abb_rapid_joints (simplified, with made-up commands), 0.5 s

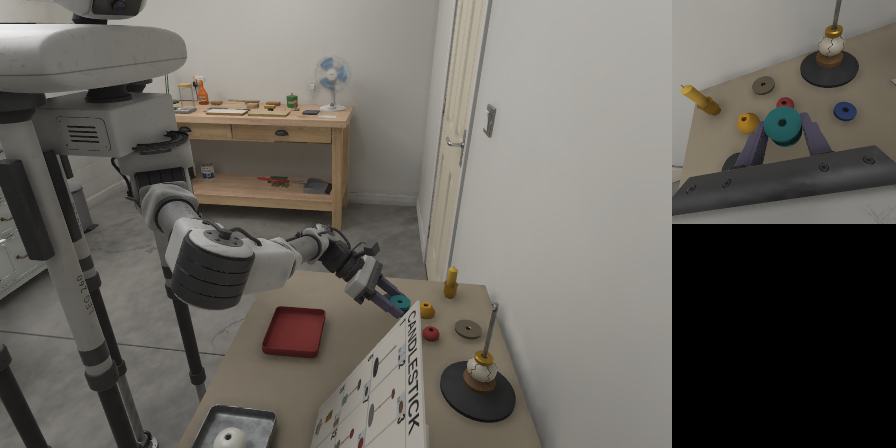R joints 55 94 -115 135 18 -79 -73, 732 22 74, 81 -12 -57, -15 -99 1, 45. Torso joints 665. Base. Camera 692 -688 617, -12 89 -44, 99 14 0
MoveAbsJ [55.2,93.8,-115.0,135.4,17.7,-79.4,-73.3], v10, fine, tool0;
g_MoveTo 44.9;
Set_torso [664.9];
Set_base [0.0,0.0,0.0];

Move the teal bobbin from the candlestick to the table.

MoveAbsJ [52.8,88.0,-122.9,131.9,8.5,-79.6,-70.4], v150, fine, tool0;
g_MoveTo 61.9;
Set_base [-0.1,0.0,0.0];
